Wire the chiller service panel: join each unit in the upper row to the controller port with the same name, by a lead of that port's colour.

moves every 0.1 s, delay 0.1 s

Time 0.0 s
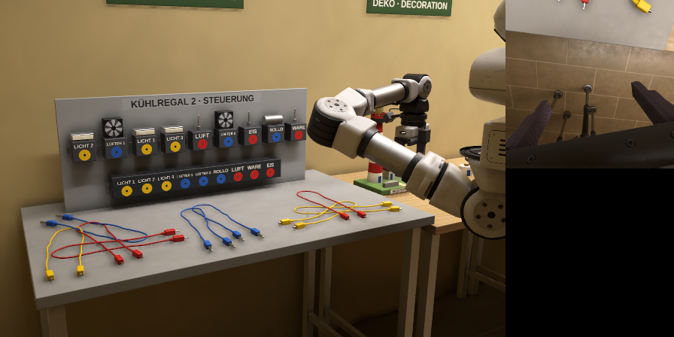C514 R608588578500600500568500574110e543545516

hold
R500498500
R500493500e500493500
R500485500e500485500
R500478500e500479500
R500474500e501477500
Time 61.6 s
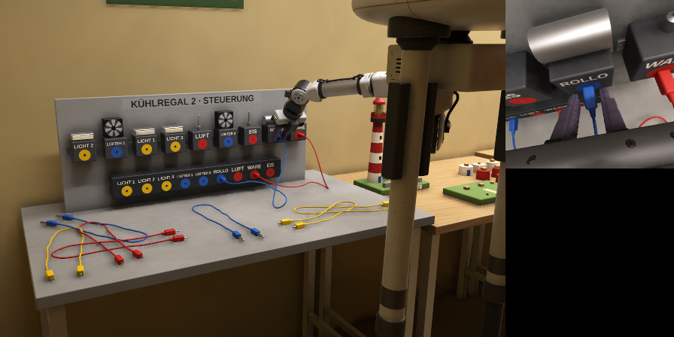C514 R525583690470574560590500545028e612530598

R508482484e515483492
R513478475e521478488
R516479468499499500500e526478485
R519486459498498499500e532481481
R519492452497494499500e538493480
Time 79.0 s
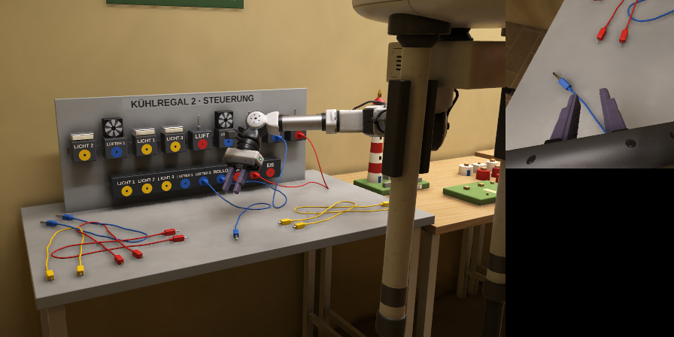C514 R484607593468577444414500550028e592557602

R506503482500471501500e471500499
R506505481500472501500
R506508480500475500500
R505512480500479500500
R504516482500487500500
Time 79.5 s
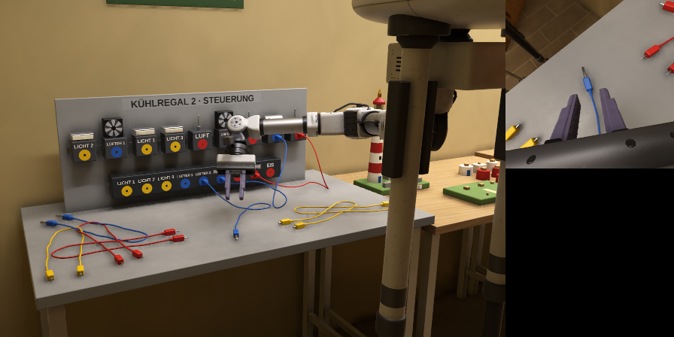C514 R487610583498576436400500503028e578558602

R502517486
R500511493
R500504498500500500500e499498500
hold
hold
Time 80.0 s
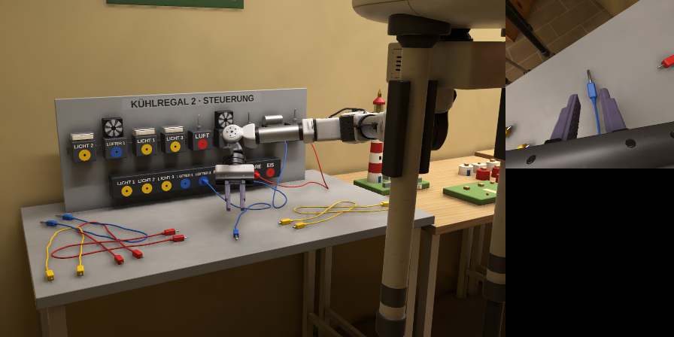C514 R488615578503576436400500495028e575561601

R500510492
R500520484500501500500
R500526482
R500526486
R500524492
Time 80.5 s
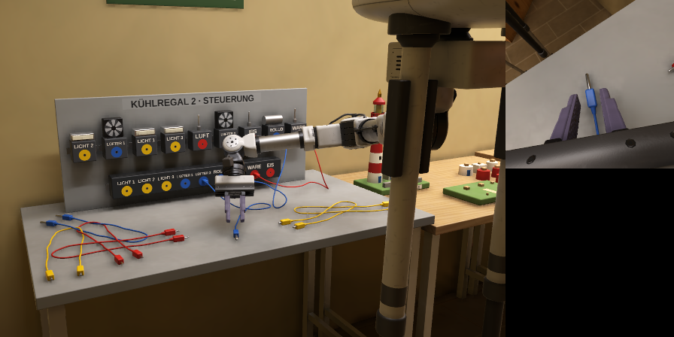C514 R488624573503576436400500496028e575565600

R500520497
R500512499
R500505500
hold
R500500500500500500472
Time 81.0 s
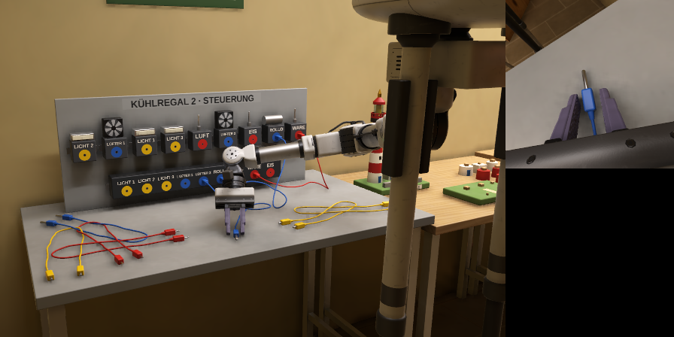C514 R488631571503577436400500496028e575570599

hold
hold
hold
hold
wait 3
R500486501500501500500
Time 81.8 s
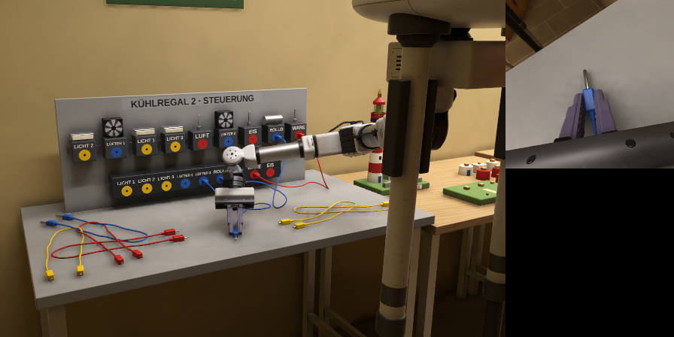C514 R488631571503576436400500496014e575570599

R500473502500503500500
R501464508500510500500e515481507
R501462515500518499500e525481507
R501465520500524499500e533486505
R500470522499527500500e537490503
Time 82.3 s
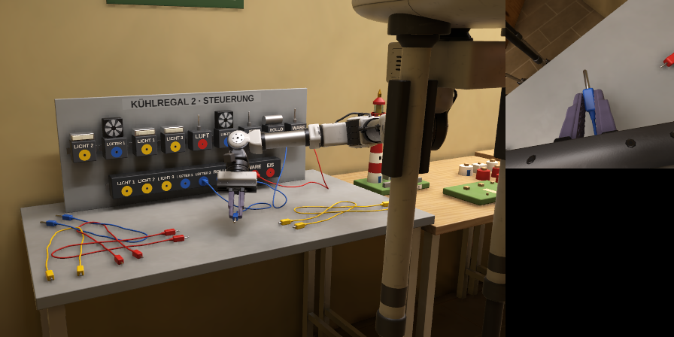C514 R488615576491577437401500515014e585563601

R500474523499529500500e537488502
R501475524499529500500e535486501
R501478524500529500500
R501480525500529500500
R501482526500529500500e529484497
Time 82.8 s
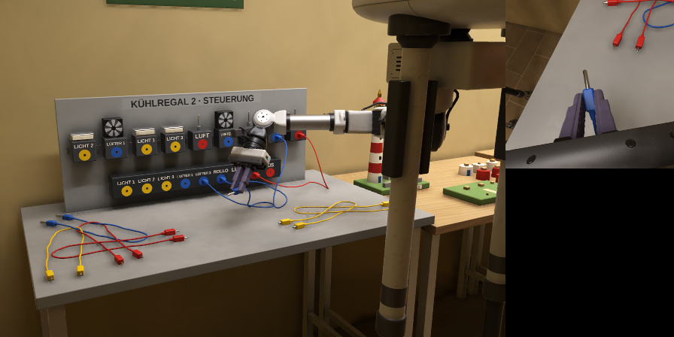C514 R489603587462576447419500558014e600557602

R501484527500529500500e528480496
R501486527500529500500e523478496
R502487528499529500500e521478496
R502489529499529500500e518476495
R502489529500530500500e512467495
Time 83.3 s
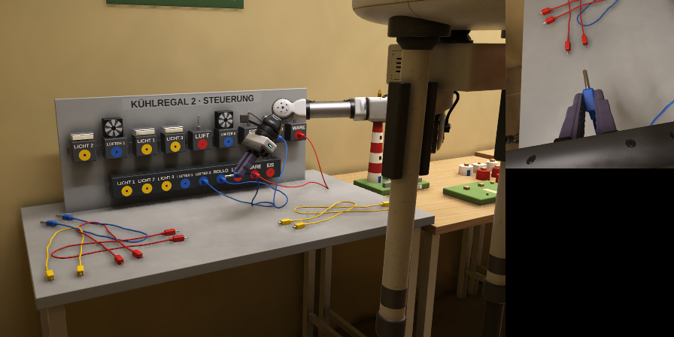C514 R489595601440576474460500592014e613547600

R502492529500530500500e506464495
R502492529500530500500
R502492530500529499500
R503492530500529499500
R503493530500530500500
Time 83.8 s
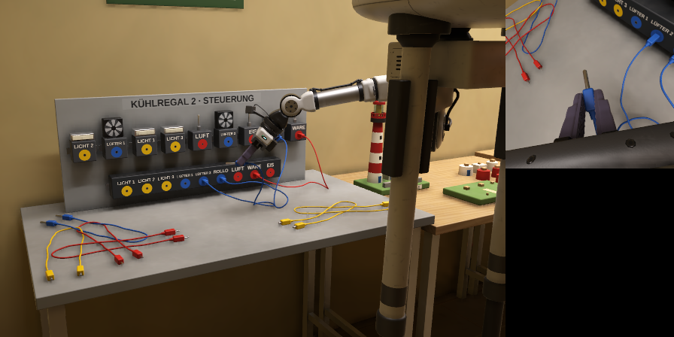C514 R490589617435575508512500599014e616528597

R502493530500530500500e490489500
R503493531500530500500e489500503
R503493531500530500500
R502493532501530500500
R501493533500529500500
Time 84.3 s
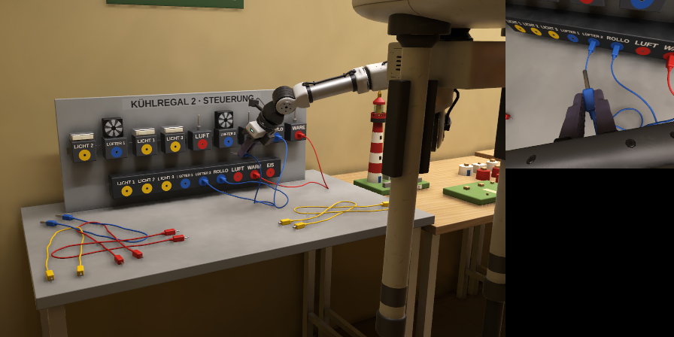C514 R492585633448575540561500579014e610521597

R499495534500526499500e471496504
R496496535500522499500e469498504
R491498535501515500500e472503504
R488502533500508500500e476509504
R488503528e481509503
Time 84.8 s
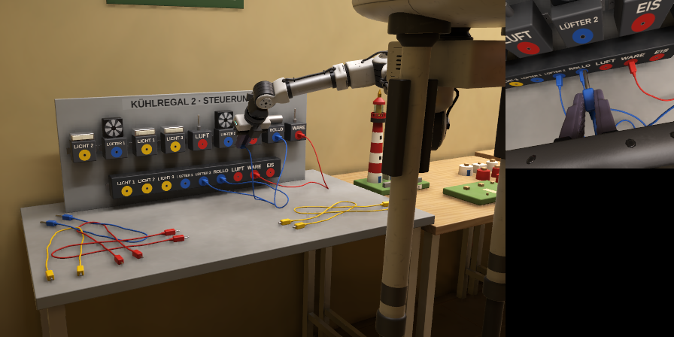C514 R490582651469575559588500547014e595521599

R489502522
R493500512
R498500504
hold
hold
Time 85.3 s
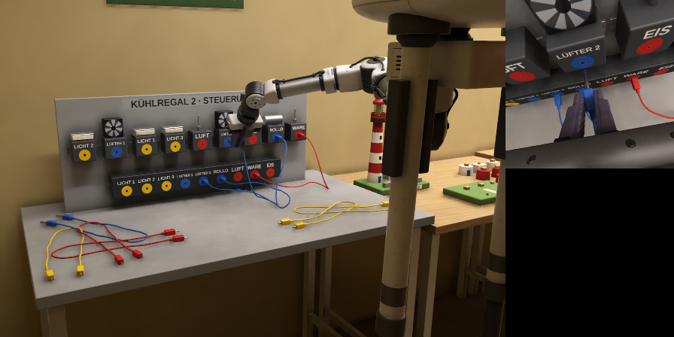C514 R486583660470575559590500545014e589524600

hold
R497500505501500501500
R494500509502500501500
R493500511
R494500512
R494500512
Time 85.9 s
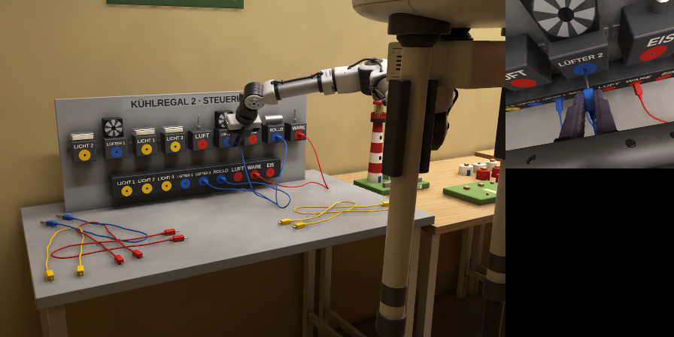C514 R484583663470574560590500545014e587526601

R494500512
R494500512501500501500
R494501513502500501500
R493502515504500501500
R492503515504500502500
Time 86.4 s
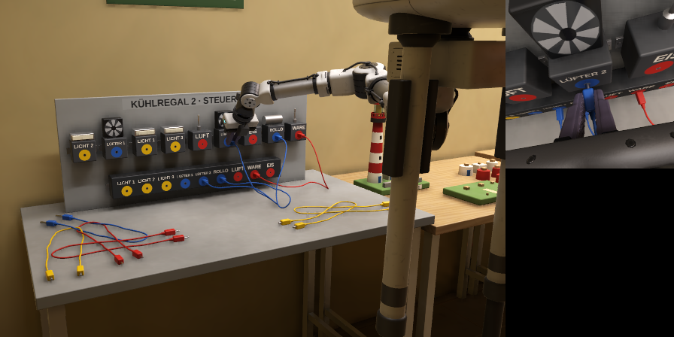C514 R482583668470574561590500544014e582529601

R494503513
R495503510
R498502505501500501500
R500501500500500500500
R501500499499500500500
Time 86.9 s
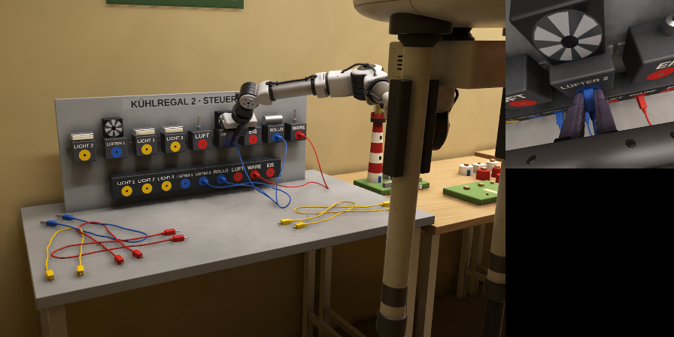C514 R481583669470573561590500544014e582529601

hold
hold
R500501499500500500514
hold
hold
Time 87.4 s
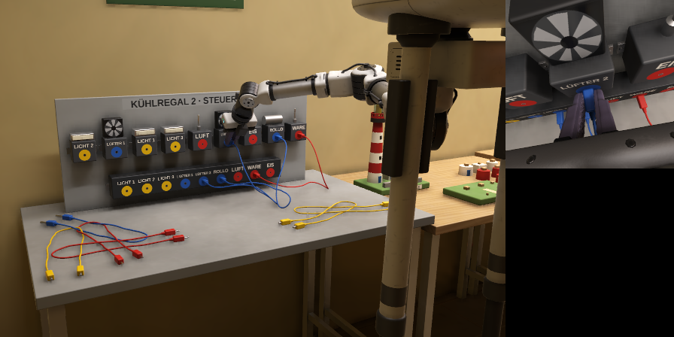C514 R481583669470573561590500544014e583529601

hold
hold
hold
R501498499
R503492494
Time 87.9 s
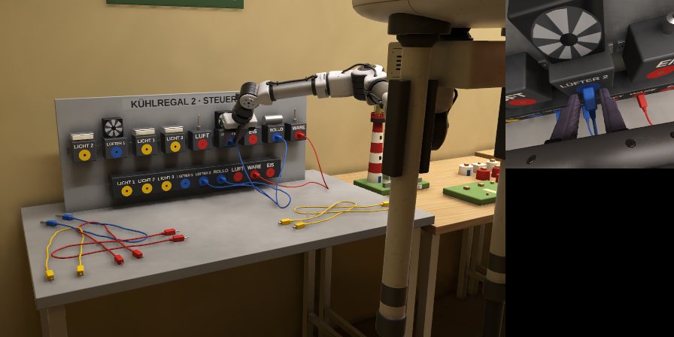C514 R481583669470573561590500544028e583529601

R506485488
R509482482
R513482477499500499500e517482496
R515485470e520480495
R518489465498500499500e523481494
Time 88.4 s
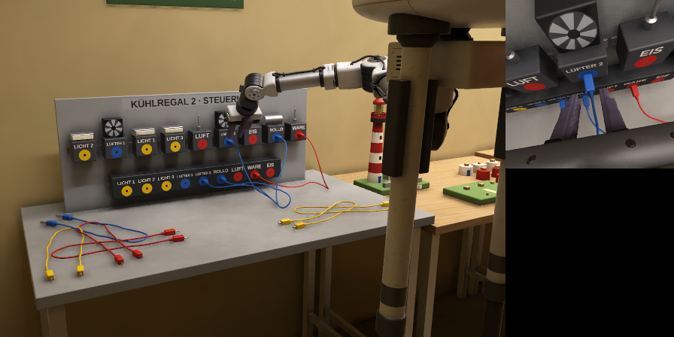C514 R486575660470574560590500544028e589524600

R518492465497500499500e522490496
R516494469e520503499
R512497475498500499500e515505500
R509498482e509501499
R505498491499500499500
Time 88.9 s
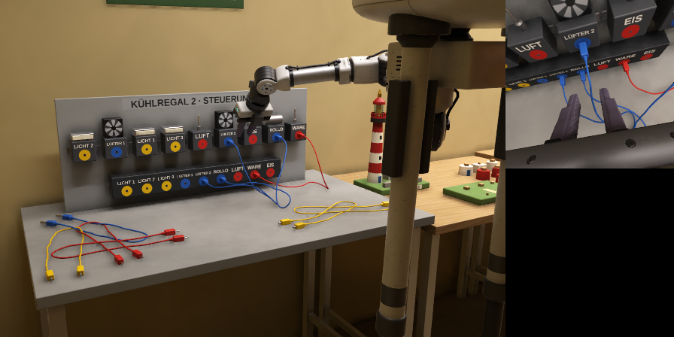C514 R494572644471576558590500544028e600520598

hold
hold
R499501500
hold
B500503500
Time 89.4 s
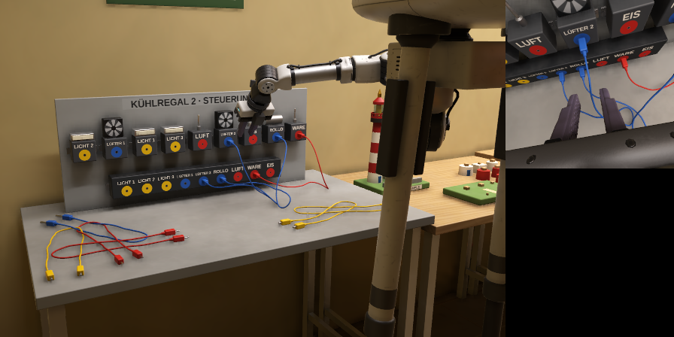C514 R494572643471577557590500545028e601520598

B501508500
R500500500 B502514500
B502520500
B503526500
B504530500
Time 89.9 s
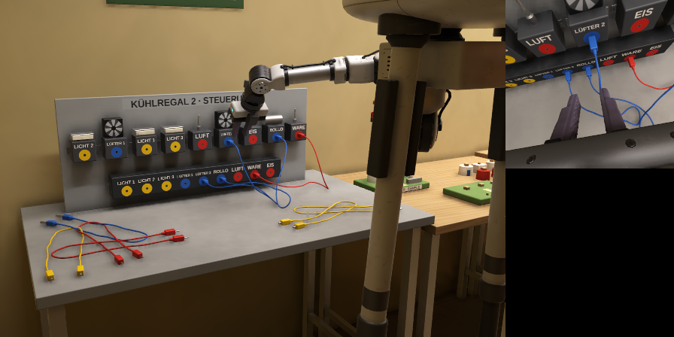C514 R487572640471577557590500545028e593520595

B504534500
B504538500
B505541500
B505542500
B505542500
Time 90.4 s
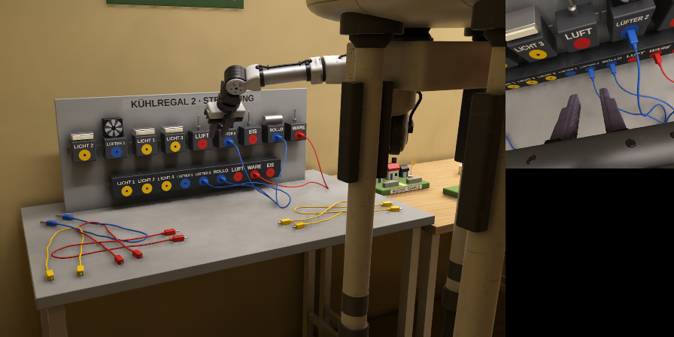C514 R470571633471577557590500545028e578520590

B505543500
B505542500
B505540500
B505538500
B505535500
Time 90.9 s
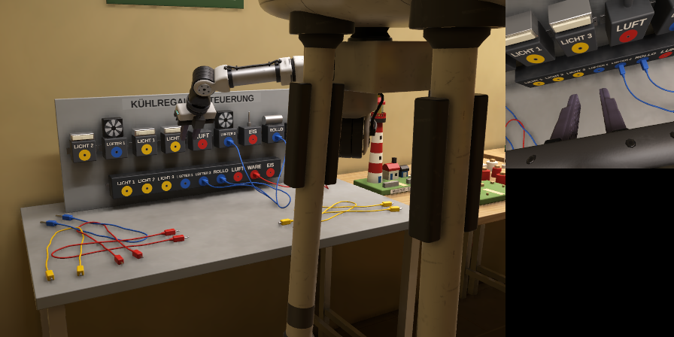C514 R447572625471577557590500545028e553520580

B504531500
B503526500
B502520500
B502515500
B501509500
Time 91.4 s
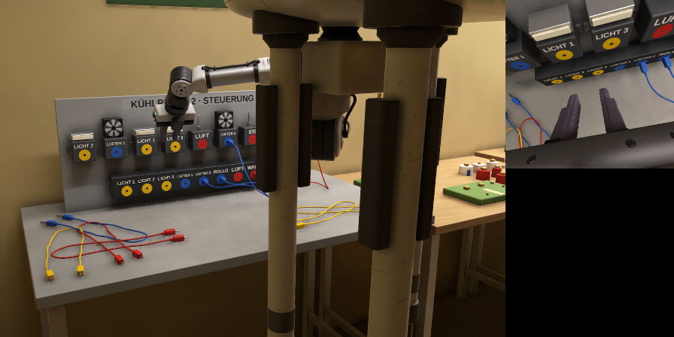C514 R435572620471577557590500545028e541520576

hold
hold
R499500500e499504499
R490506498500497500500
R479512494500493500500
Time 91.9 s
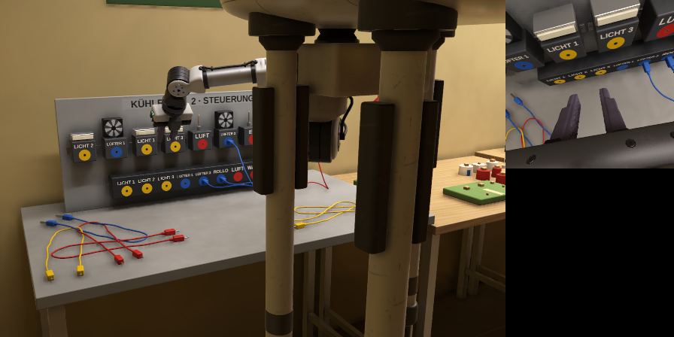C514 R433573620470577557589500546028e540522575

R468517492500489500500
R461521490500487500500e475516506
R456524489500486500500e472516505
R455525488500485501500e471518504
R455525488500485501500e471520503
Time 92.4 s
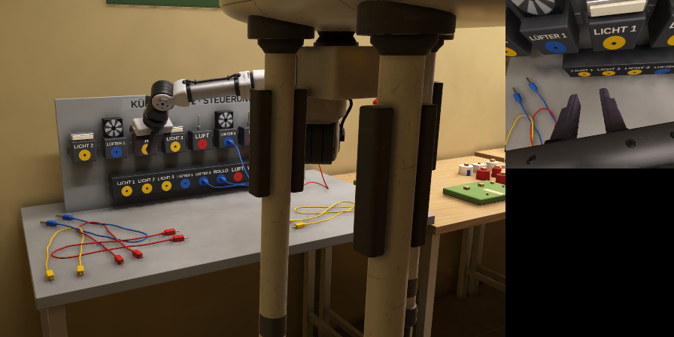C514 R415582615460577550578500563028e530528578

R456524489500485500500e470520501
R456524489500485500500e468522500
R456525488500485501500e469522498
R456524489500485501500e467521496
R456524489500485501500e465523494
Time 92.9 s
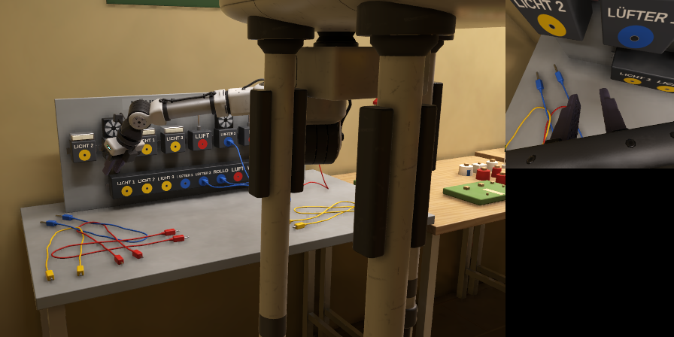C514 R391595609447577537558500582028e513539578

R456524490500486501500e464525492
R458526491500487500500e464525488
R463526494500490500500e466522486
R470525497500492501500
R479520500
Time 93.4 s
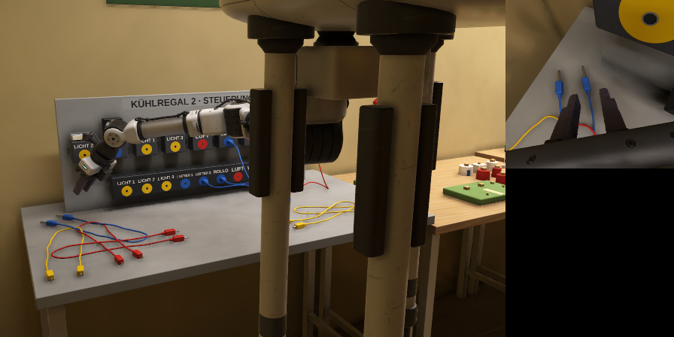C514 R368610605440577523536500593028e491554571

R487517502
R493510503
hold
hold
hold
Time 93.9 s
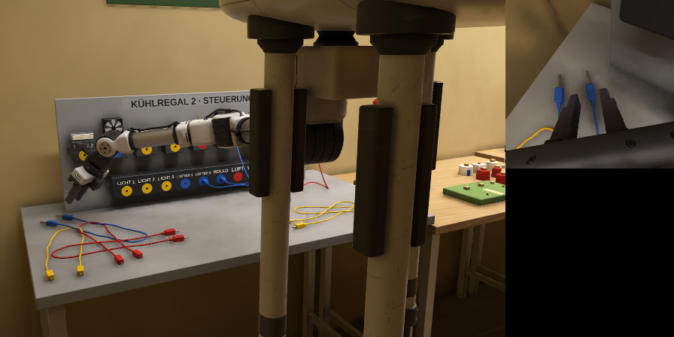C514 R364615606440576523536500593028e486557569

hold
hold
hold
R499499500
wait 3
R494509502
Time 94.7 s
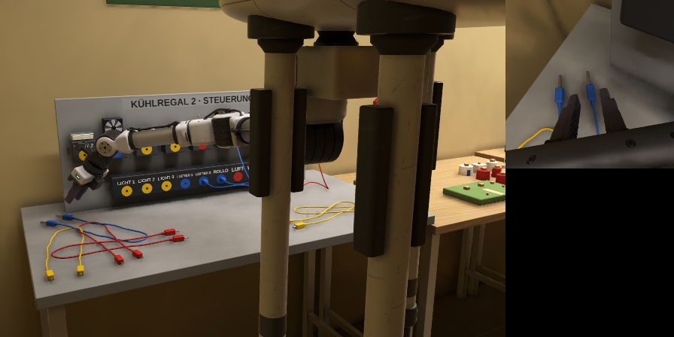C514 R364615606440576523536500593028e486557569

R488519503500501500500
R486525502500502500500
R489524503
R494522502
R498518501
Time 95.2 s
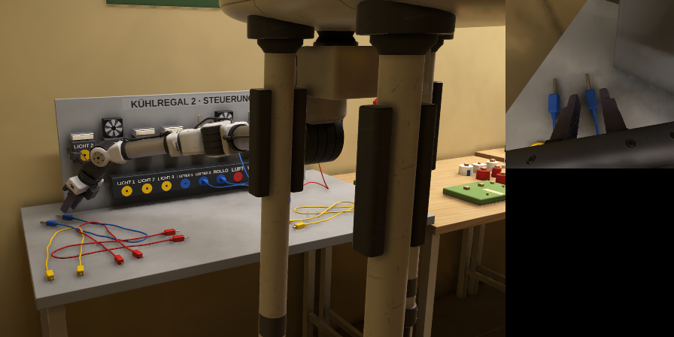C514 R359625607440576524537500593028e477565562

R500511500
hold
R500500500
R500500500500500500472
hold
R500500500
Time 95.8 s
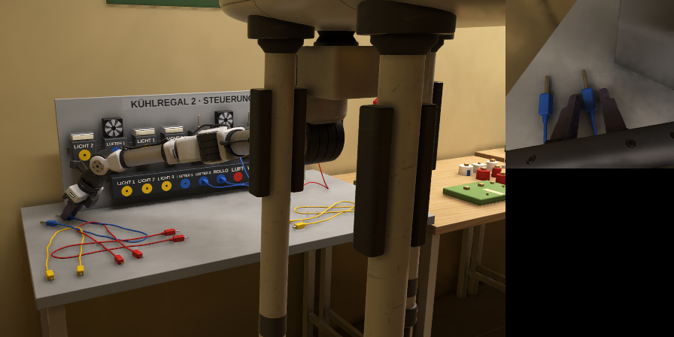C514 R359629607440576524537500593028e477566561

hold
hold
hold
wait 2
R501487500e503488505
R503475501500501500500
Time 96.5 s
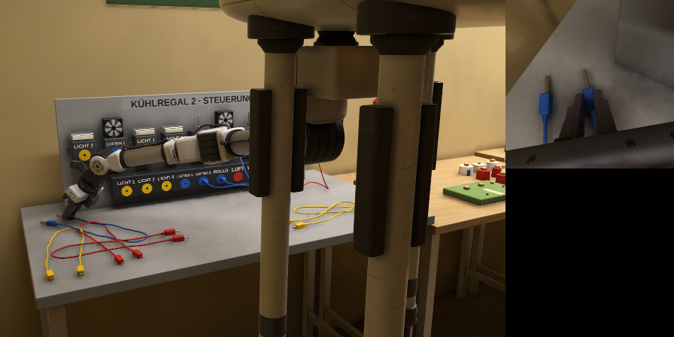C514 R359628607440576524537500593014e477565562

R517470504500504499500
R532475506500507499500
R545483510500509500500
R551491511500510500500e550482524
R555496511500511500500e550483520
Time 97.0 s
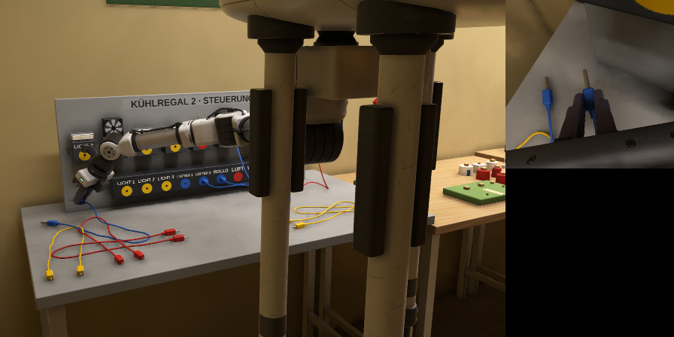C514 R371616610442576530545500589014e491556571

R555496511499512499500e547486516
R555496511499512499500e546489512
R555497512500512499500e545491509
R554494512500512500500e544491507
R554496511500512500500e542493504
